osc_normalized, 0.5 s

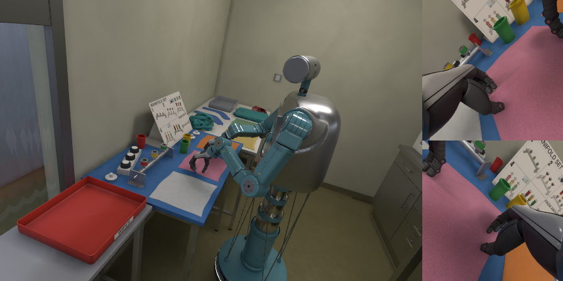R 429 -107 16, 0 0 -100, 100 -5 0, 34, tips 15 20 125, 21 60 126, 4 79 125. L 441 91 15, 0 0 -100, -100 5 0, 35, tips 15 -22 125, 21 -73 125, 4 -71 125. Base. Camera 148 1208 724, 20 -89 -41, -94 -30 17

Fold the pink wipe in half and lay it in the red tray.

[0.000, 0.000, 0.000, 0.000, 0.000, 0.000, 0.41, 0.000, -0.012, 0.001, 0.001, -0.054, -0.002, 0.000, 0.000, 0.000, 0.000, 0.000, 0.000, 0.000, 0.000, 0.000, 1.00, 0.018, -0.187, -0.067, -0.007, 0.133, -0.034, 0.000, 0.079, -0.020, 0.000, 0.000, 0.000]
